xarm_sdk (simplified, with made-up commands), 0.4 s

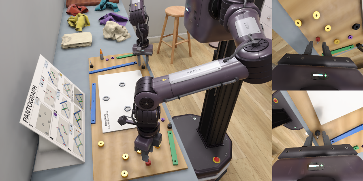R 322 -178 822, 0 0 -100, 94 -33 0, 33. L 436 456 857, 0 0 -100, -58 -81 0, 33. Base. Camera 540 924 1541, -12 -77 -63, -98 18 -3
right.set_servo_cartesian([321.5, -178.5, 822.1, -179.8, 0.2, 70.7])
right.set_gripper_position(253)
left.set_servo_cartesian([436.2, 456.3, 856.7, -179.9, 0.2, -35.4])
left.set_gripper_position(253)
base.move(0.0, 0.0, 0.0)

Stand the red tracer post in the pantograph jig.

right.set_servo_cartesian([321.6, -178.7, 812.9, -179.9, 0.2, 70.9])
right.set_gripper_position(0)
left.set_servo_cartesian([436.1, 456.4, 856.9, -179.9, 0.2, -35.4])
base.move(-0.2, -0.2, 0.0)
